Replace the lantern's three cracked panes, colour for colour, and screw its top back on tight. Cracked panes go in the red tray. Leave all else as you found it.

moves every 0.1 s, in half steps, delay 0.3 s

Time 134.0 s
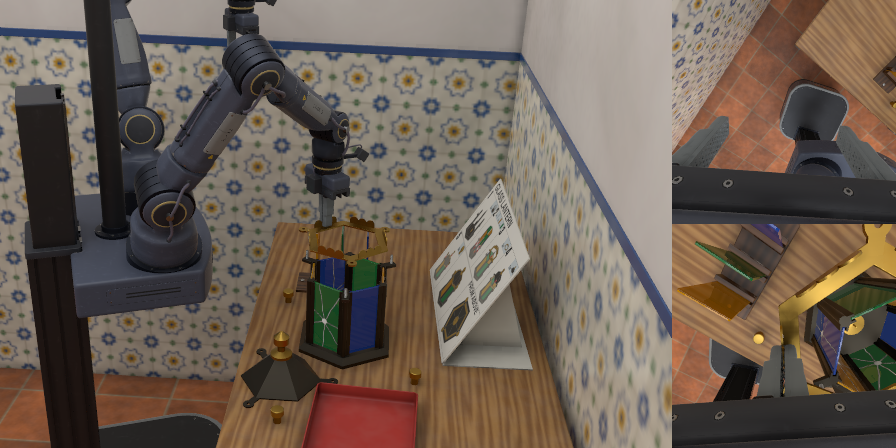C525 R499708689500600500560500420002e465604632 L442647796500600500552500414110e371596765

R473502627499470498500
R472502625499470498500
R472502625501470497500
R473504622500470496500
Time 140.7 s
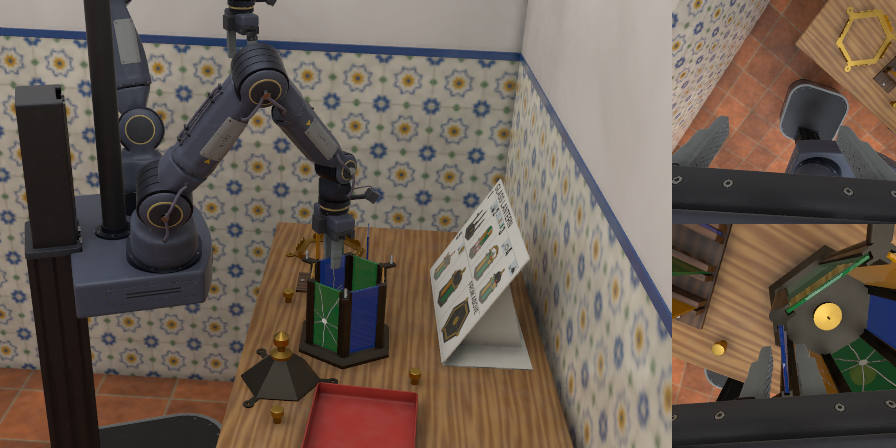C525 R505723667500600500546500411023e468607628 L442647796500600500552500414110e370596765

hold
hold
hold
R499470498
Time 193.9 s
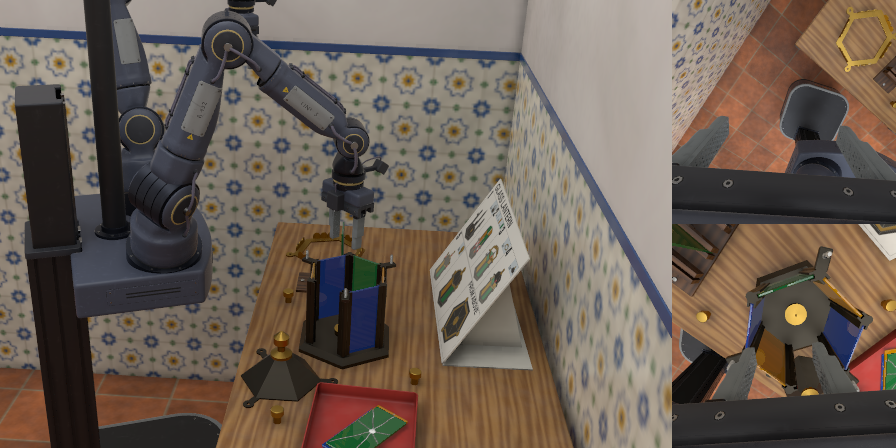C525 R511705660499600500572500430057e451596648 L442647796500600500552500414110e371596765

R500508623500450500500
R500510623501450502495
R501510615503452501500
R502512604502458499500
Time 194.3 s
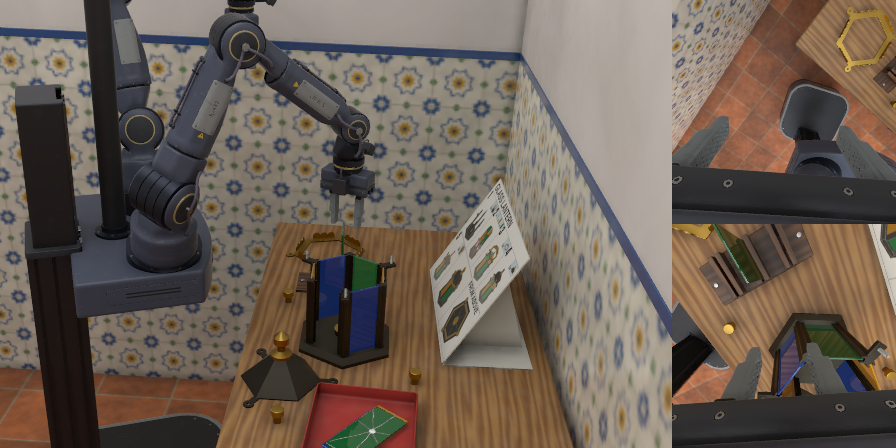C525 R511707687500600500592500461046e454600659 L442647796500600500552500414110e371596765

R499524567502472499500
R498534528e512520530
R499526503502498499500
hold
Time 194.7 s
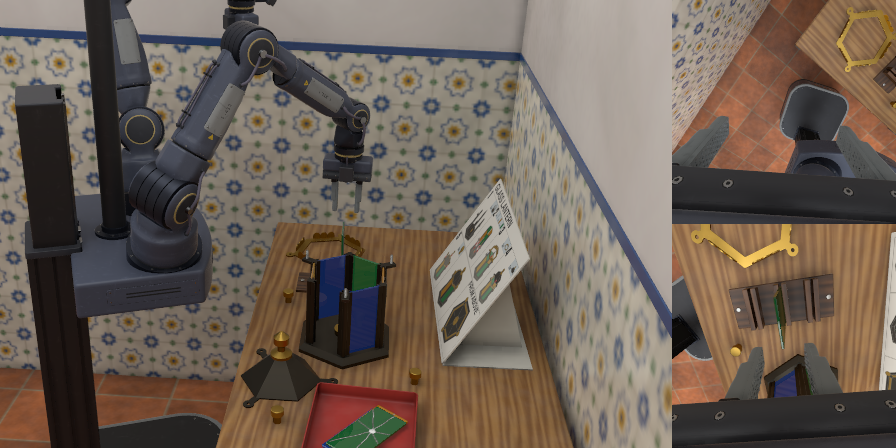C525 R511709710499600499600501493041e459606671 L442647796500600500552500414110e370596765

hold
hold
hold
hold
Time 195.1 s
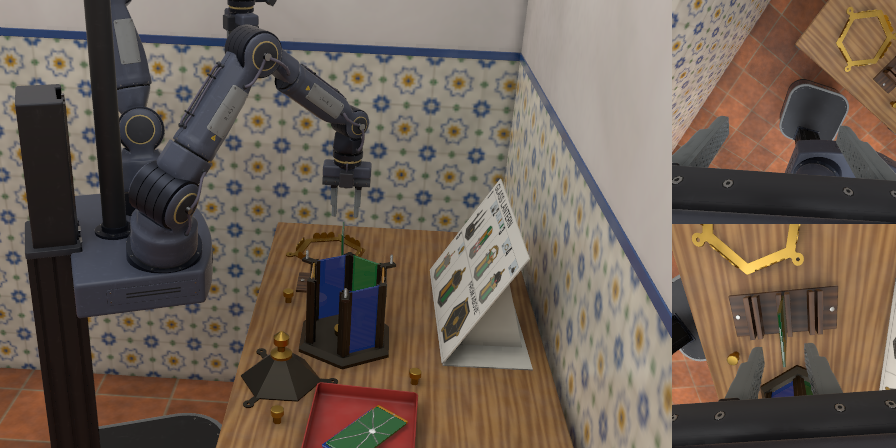C525 R511714712500600500600500495041e461608675 L442647796500600500552500414110e370596765

R500500496
R499500494
hold
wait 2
R499522498500498500482
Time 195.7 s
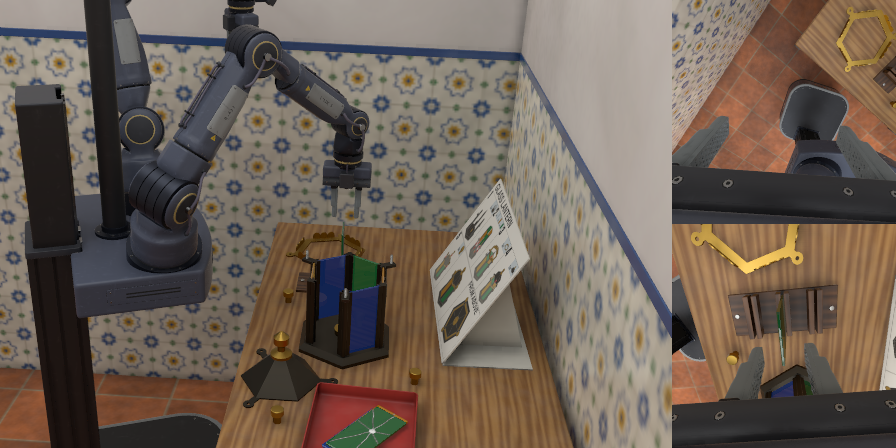C525 R511714711500600500600500495041e461608675 L442647796500600500552500414110e370596765

R499546498
R498554496
R499546498
R497540499
R496536497
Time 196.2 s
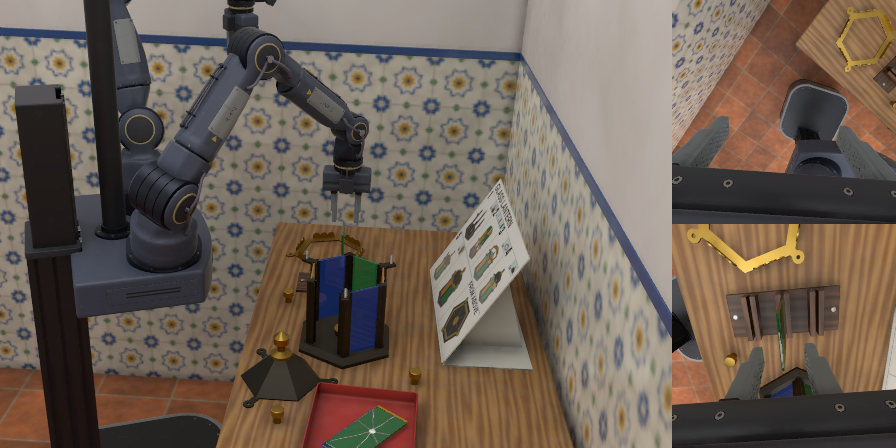C525 R511719711499600500600501496041e463610676 L442647796500600500552500414110e370596765

R498522496
hold
hold
R499498498500500500477
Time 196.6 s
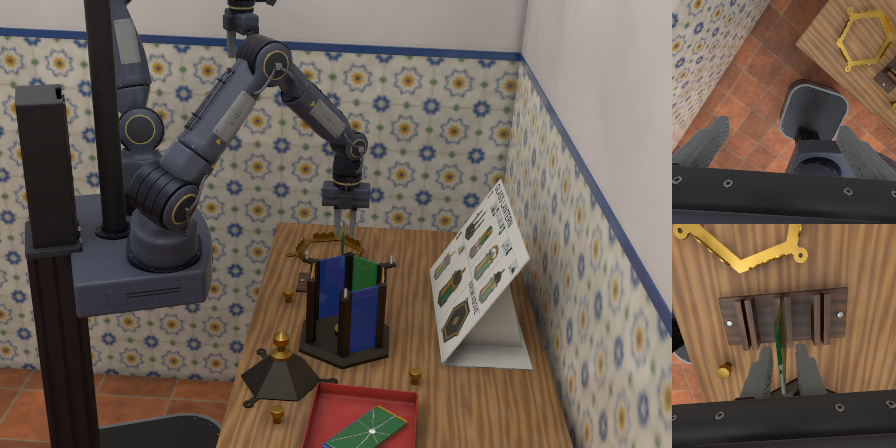C525 R511728711499600500600501496023e466614679 L442647796500600500552500414110e370596765

R499498498
hold
hold
hold
hold
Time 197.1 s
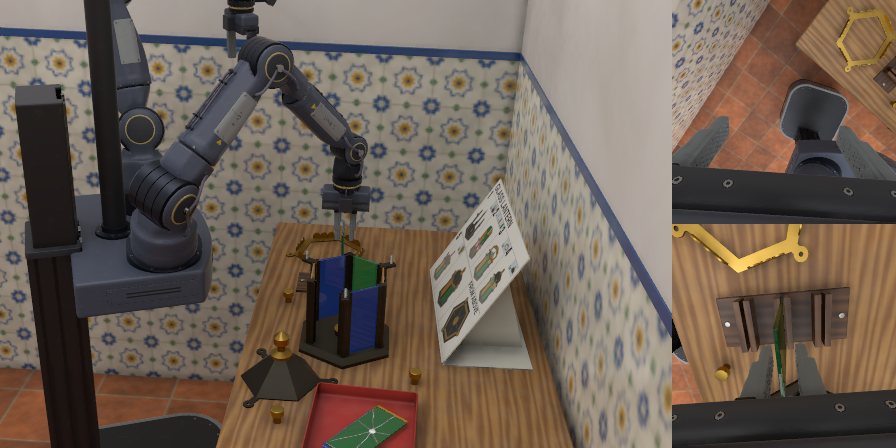C525 R511729711499600500600501496016e467615679 L442647796500600500552500414110e370596765

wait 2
R497472499
R498446496
R498430492502506499500
R497428481500514500500
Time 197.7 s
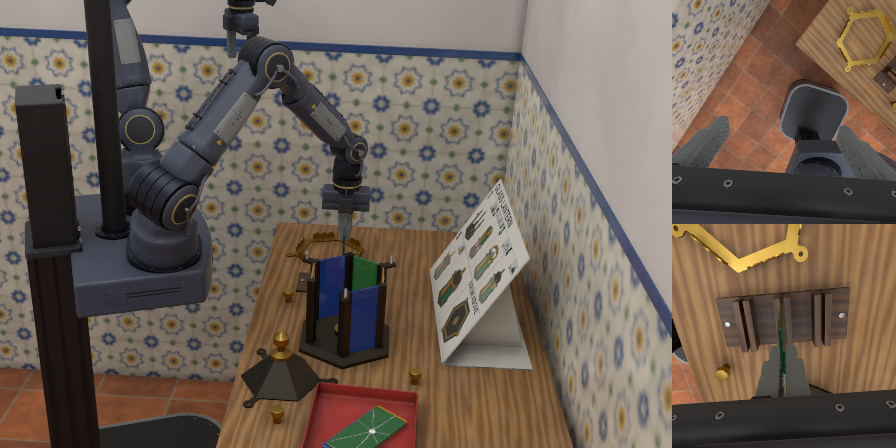C525 R511729711499600500600501496004e467615679 L442647796500600500552500414110e370596765

R494424456500532500500
R491426431500552500500e453456458
R488424417500564500500
R487424415500566500500
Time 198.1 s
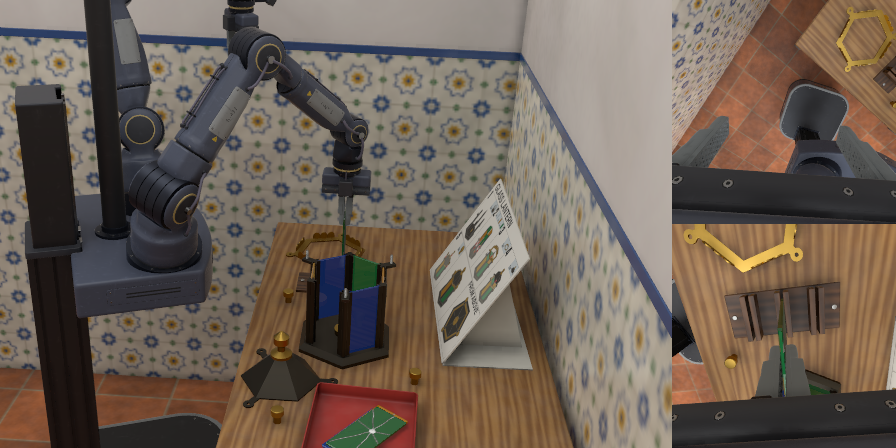C525 R511716710500600500600500491004e462608674 L442647796500600500552500414110e370596765

R489426414500566500500
R490430411498568501500
R489440414498566501500
R489446414500566500500
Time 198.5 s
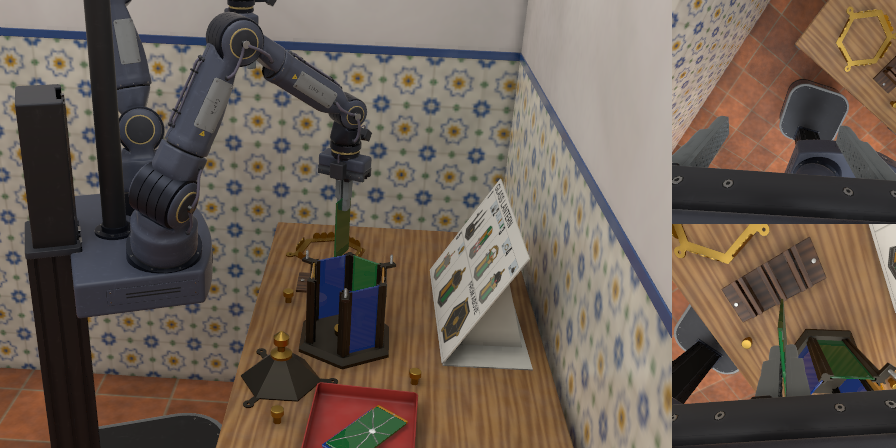C525 R509701694500600501588500452004e451599664 L442647796500600500552500414110e370596765

R488452412500568500500
R486460413500568500500e466488459
R487468415498566501500e471492463
R488476417498564501500e474494461
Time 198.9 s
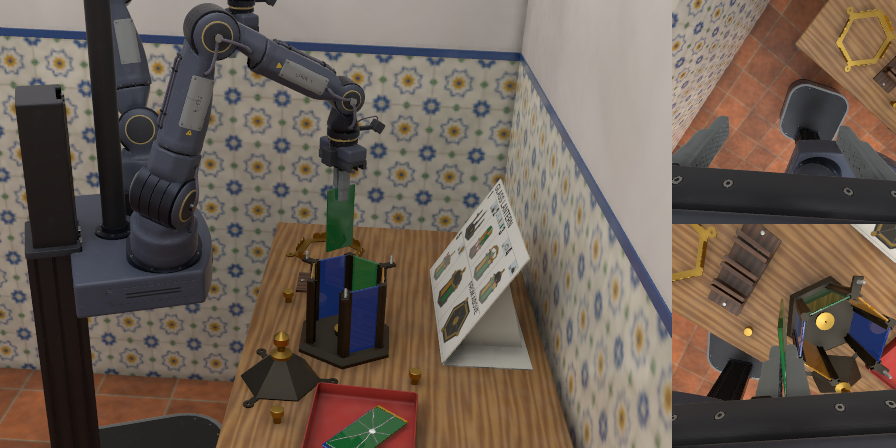C525 R508688677500600501555500416004e442594651 L442647796500600500552500414110e371596765

R491480413500566500500
R489486414500566500500
R487490415500566500500
R487494419500562500500
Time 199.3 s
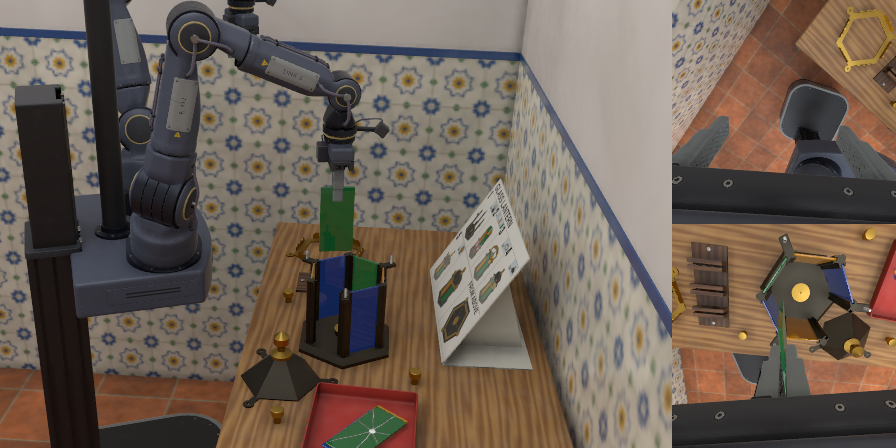C525 R506681659500600500509500400004e435592642 L442647796500600500552500414110e371596765

R490504434500552500500
R492518453498538501500
R496532473498522501500
R497536490
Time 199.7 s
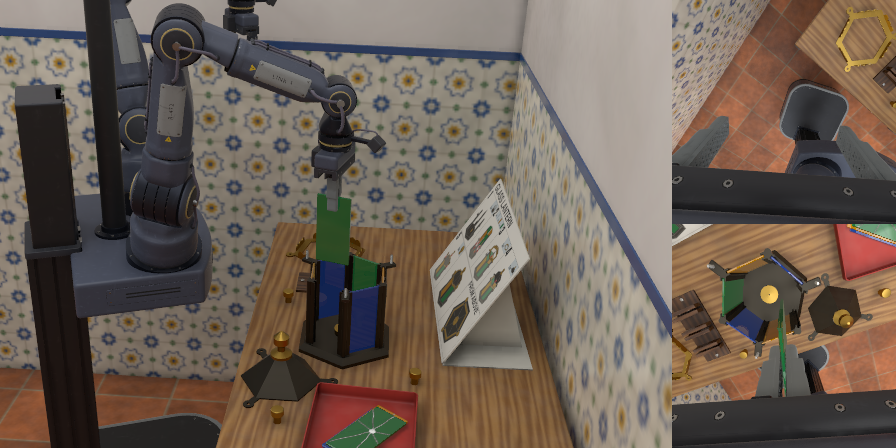C525 R504679641500600501461501408004e431592631 L442647796500600500552500414110e371596765

R497524499
hold
hold
hold
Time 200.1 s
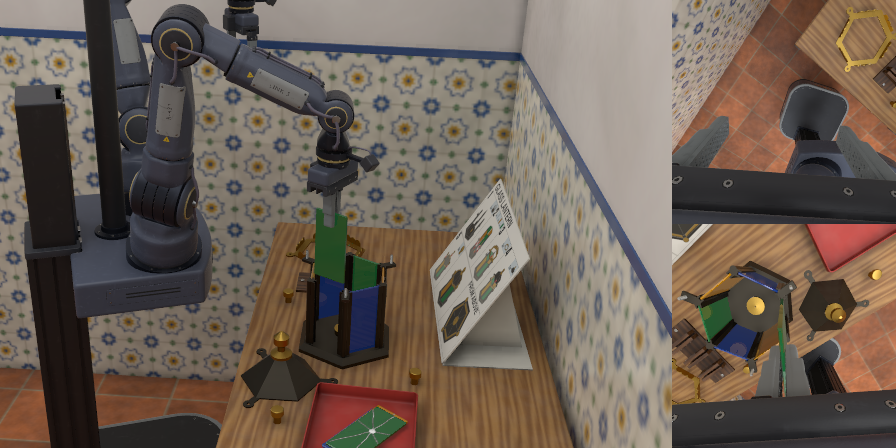C525 R503685634500600500445500416004e433592633 L442647796500600500552500414110e371596765

hold
hold
R498498501
hold
R498498501
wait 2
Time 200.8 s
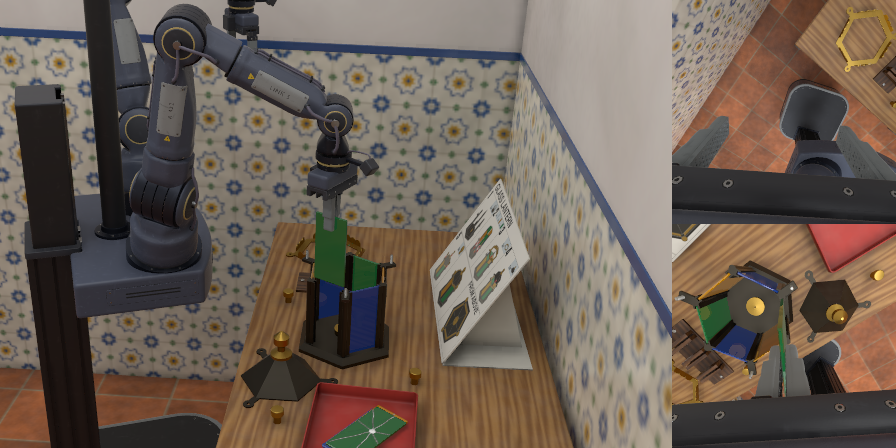C525 R503686635500600500446500416004e433592634 L442647796500600500552500414110e371596765

R497500499
R496506500
R496510500
R496510500
R497510499
R497510499
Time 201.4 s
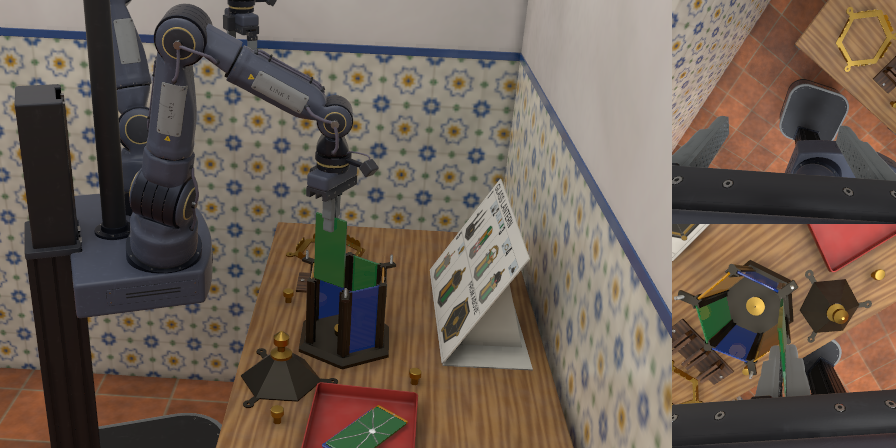C525 R503687635500600500446500416004e433592634 L442647796500600500552500414110e371596765

R497508499
hold
hold
hold
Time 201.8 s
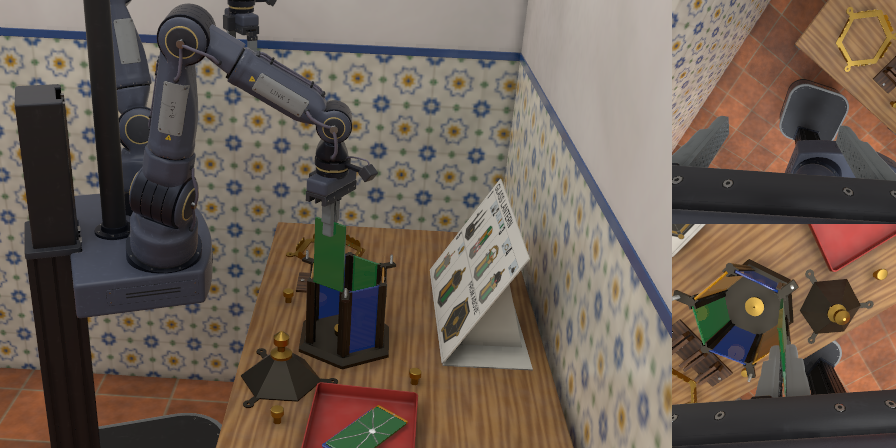C525 R503689635500600500446500416004e435592635 L442647796500600500552500414110e371596765

R499522498
R499546498
R499562498
R497564499
R497566499
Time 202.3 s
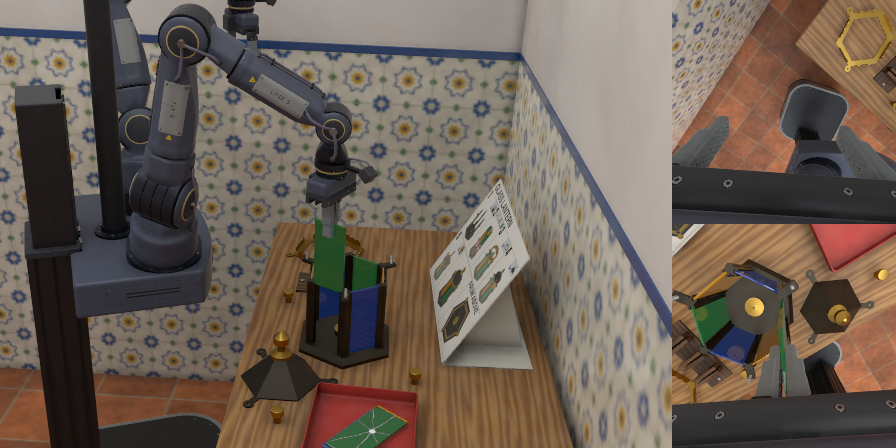C525 R503691635500600500446500416004e436592636 L442647796500600500552500414110e371596765

R497566499
R497568499
R499566498
R499560498
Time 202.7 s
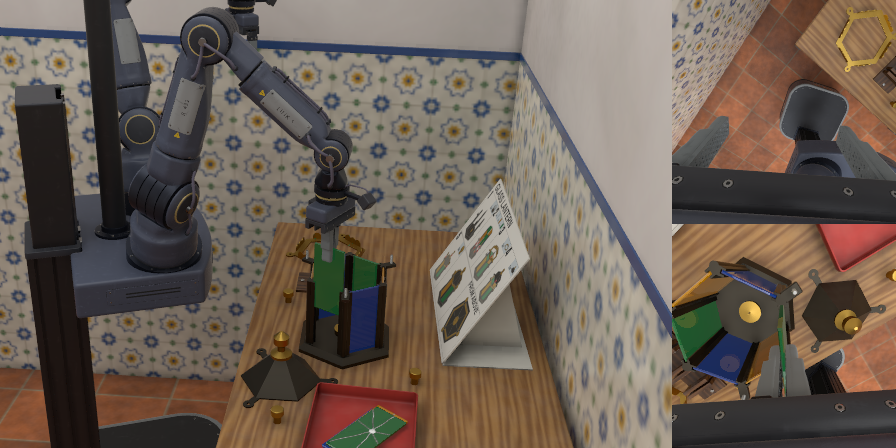C525 R503705635500600500446500416004e445594643 L442647796500600500552500414110e371596765

R497554499
R497540499
R497524499
R497512499
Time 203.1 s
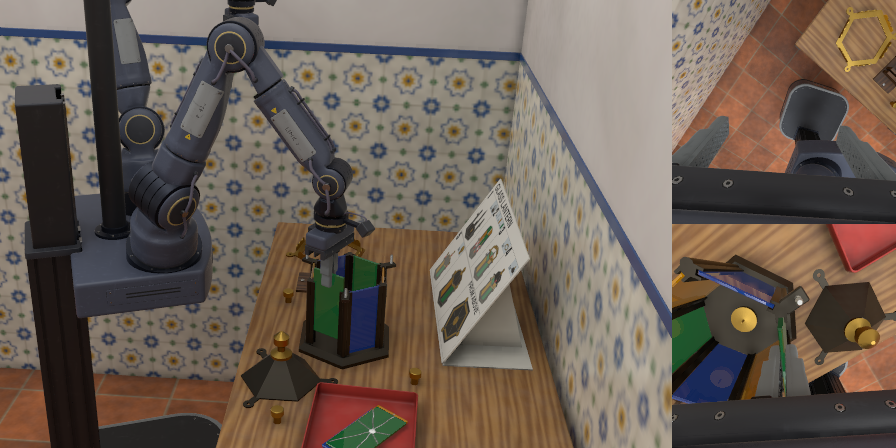C525 R503719635499600500446500416004e457599647 L442647796500600500552500414110e371596765

hold
R499498498
hold
hold
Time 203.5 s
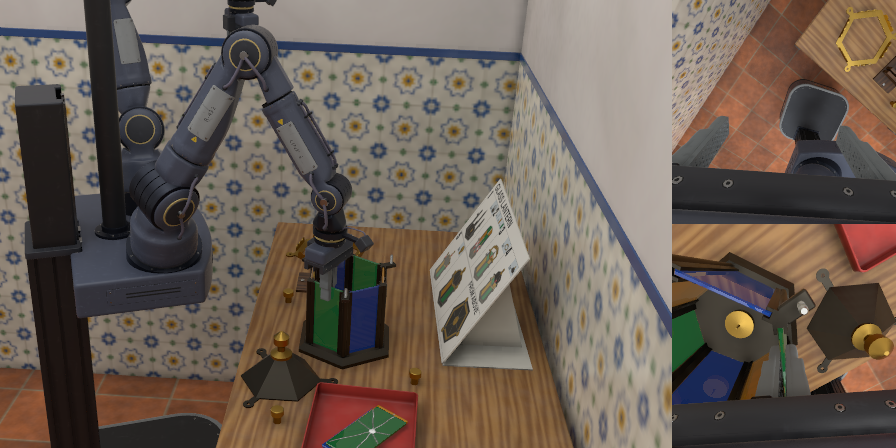C525 R503726635500600500446500416004e462602647 L442647796500600500552500414110e370596765

hold
R497500499500500500519
hold
hold
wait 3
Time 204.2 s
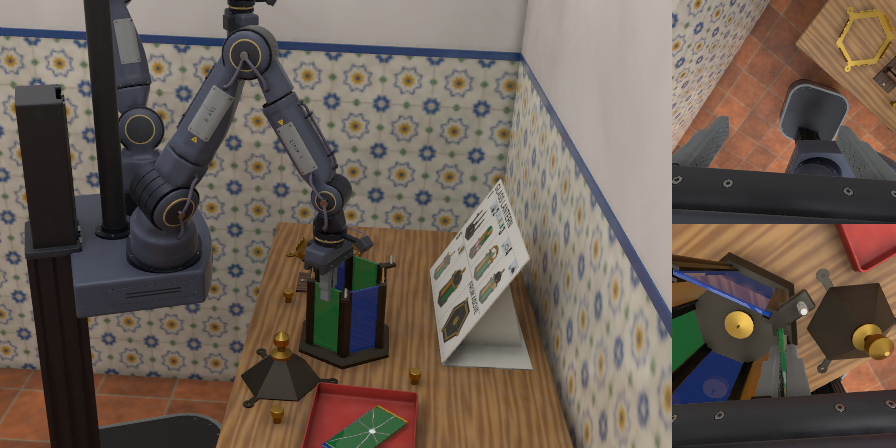C525 R503726635500600500446500416010e462602647 L442647796500600500552500414110e371596765

hold
hold
R499472498
R499448503e457478503
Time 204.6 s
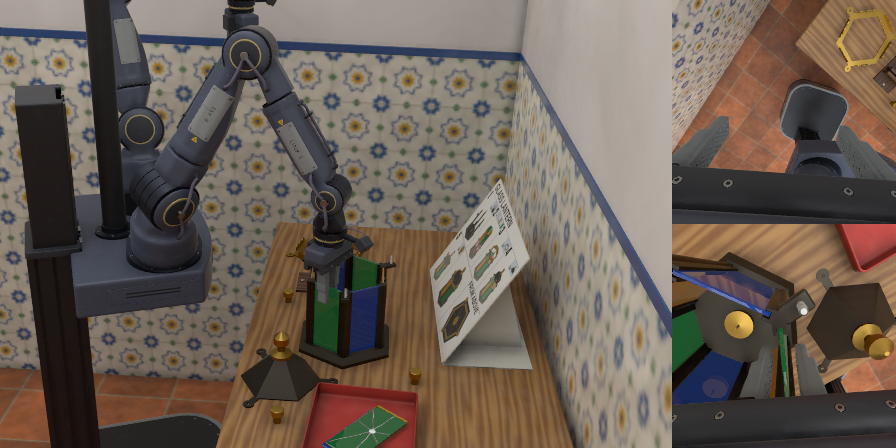C525 R503726635500600500446500416023e462602647 L442647796500600500552500414110e371596765

R495440518500494500500e449474505
R493450537500484500500e454478507
R490468571500468500500e464484518
R484488604500456500500
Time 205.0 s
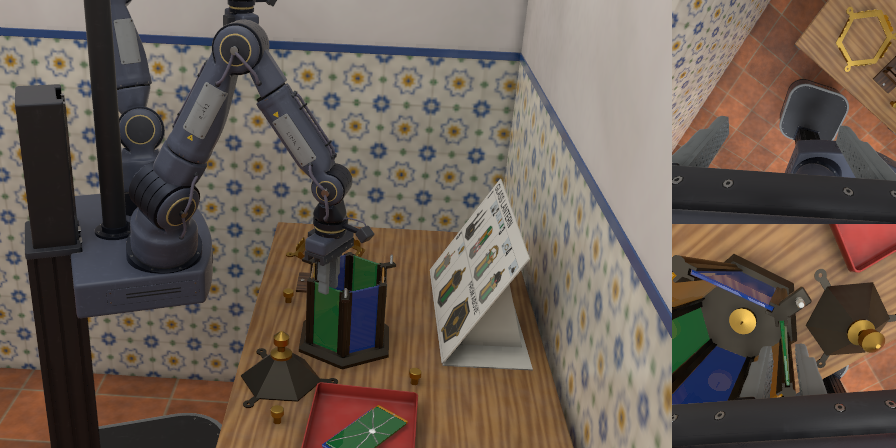C525 R503719635500600500446500416023e457599647 L442647796500600500552500414110e371596765

R481496621500452500500
R481496621500450500500
R481498621500448500500
R481500621502450499503
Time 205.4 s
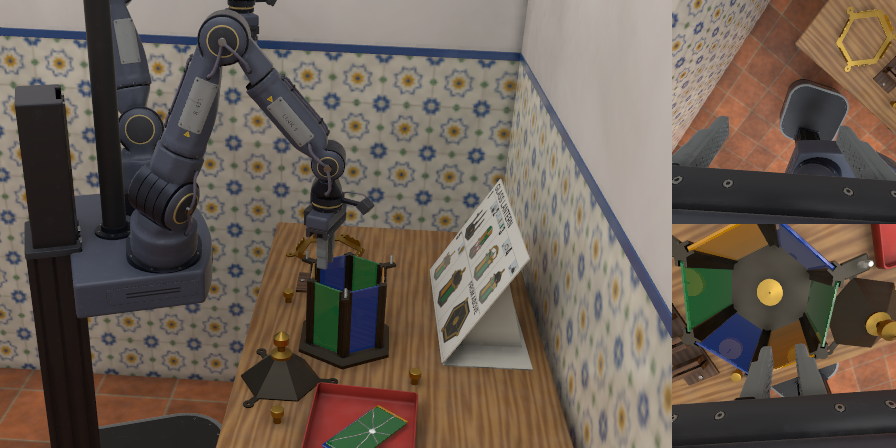C525 R500714652500600500468500405023e450596651 L442647796500600500552500414110e371596765

R480504623502448499500
R481510621502450499500
R482516622501450502500e507522564
R481520621501450502500e508528567
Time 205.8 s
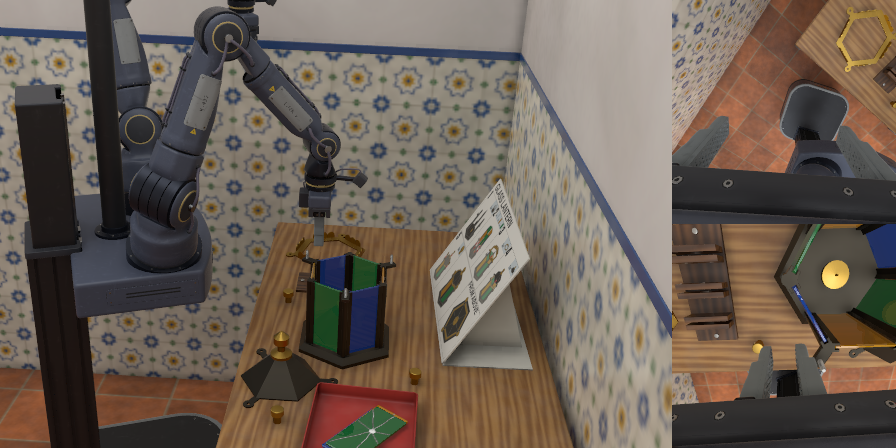C525 R496714678500600500505500400023e447596660 L442647796500600500552500414110e371596765

R482526618502450499500
R483532615502452499500
R483538615502452499500
R484542613503452501500
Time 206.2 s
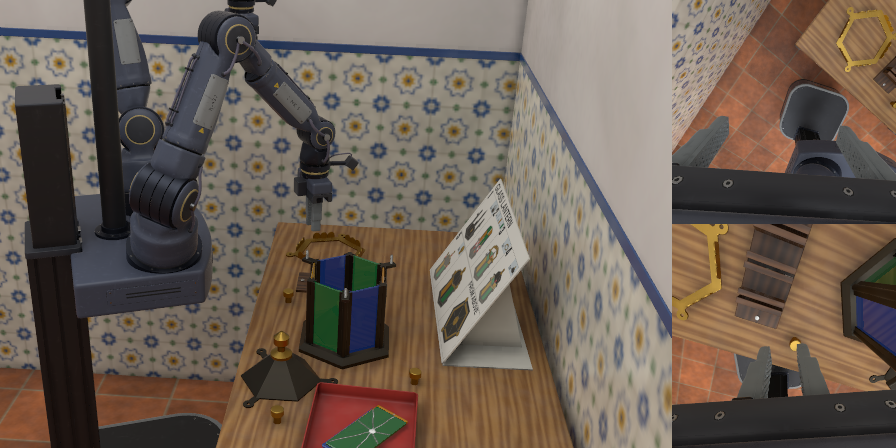C525 R492718704500600499540499409026e448601672 L442647796500600500552500414110e371596765

R484546613503452501500
R485548610502454499503
R485550610502454499500
R484550608502454499500
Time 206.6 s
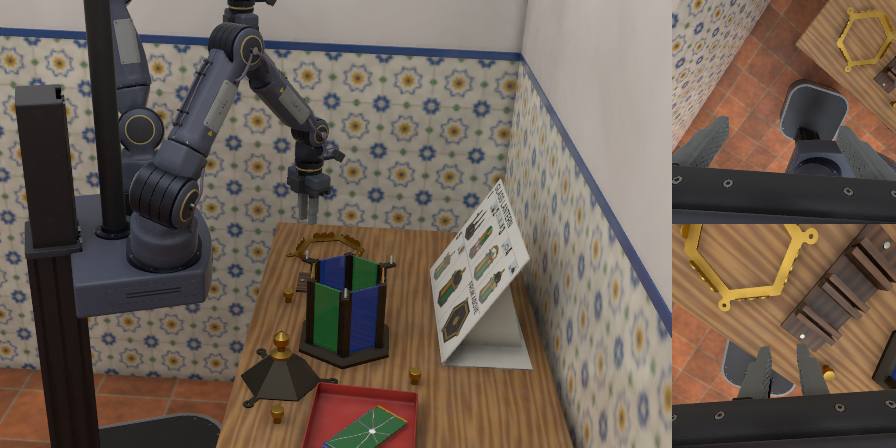C525 R488726728500600500570500428026e451610687 L442647796500600500552500414110e371596765

R487546600502458499500
R488544590502462499500
R493546559502474499500
R497542521e502540526
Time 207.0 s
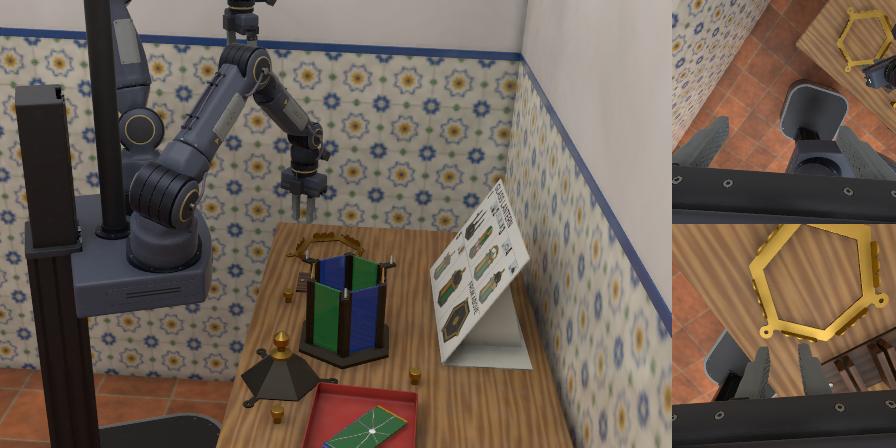C525 R485737751500600500589500455029e454623701 L442647796500600500552500414110e370596765

R499526503
R499508498
hold
hold
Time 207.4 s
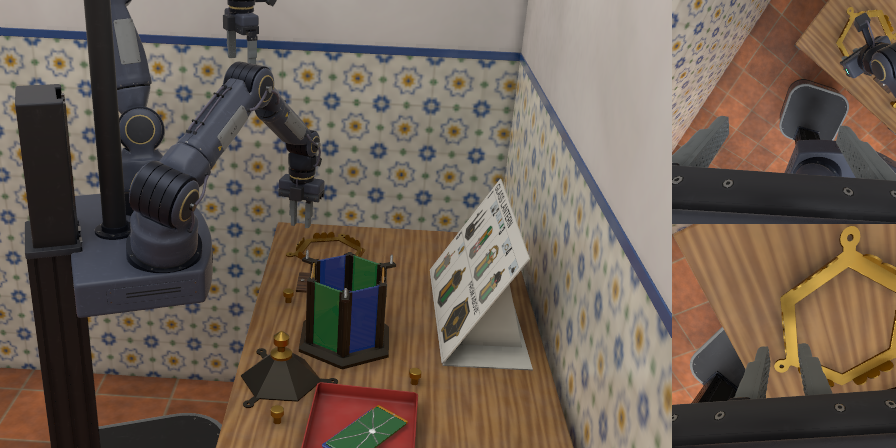C525 R483746762500600500595500469029e455636709 L442647796500600500552500414110e370596765

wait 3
R500498496
hold
hold
R499498498
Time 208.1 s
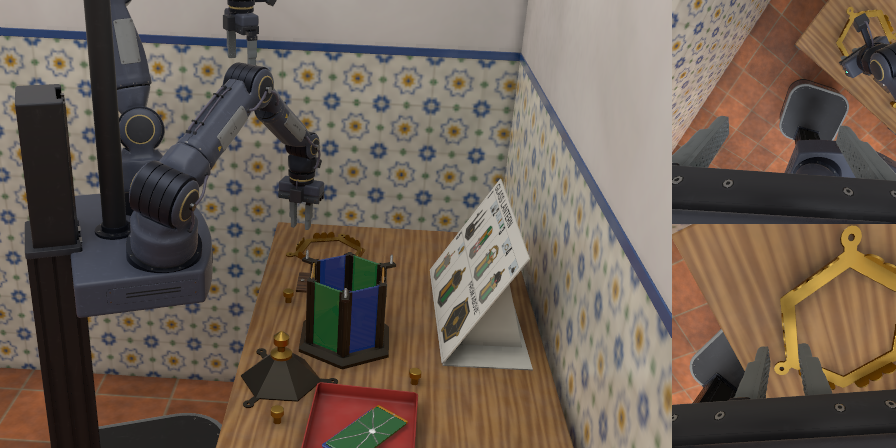C525 R483747762500600500595500469029e455636710 L442647796500600500552500414110e370596765

hold
R499508498500498500493
R499528498
R499544498500500500492
R498548496
R498542496500500500500
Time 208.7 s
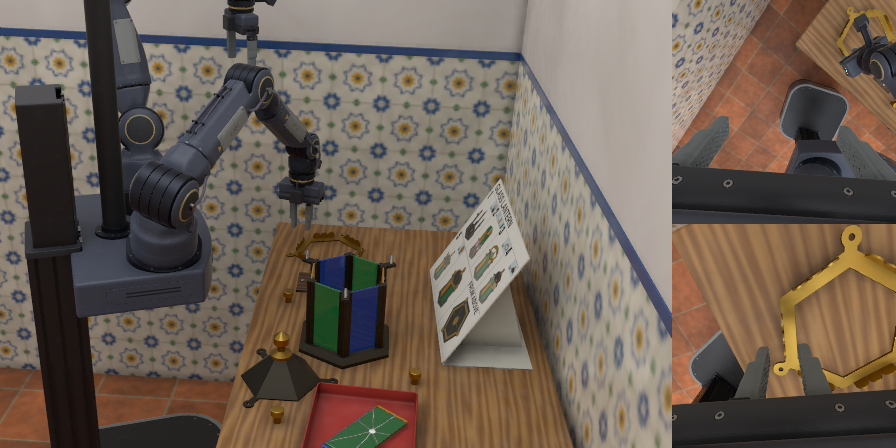C525 R484748762500600500595500470029e455637710 L442647796500600500552500414110e370596765

R499536498
R499526498
hold
R499500498
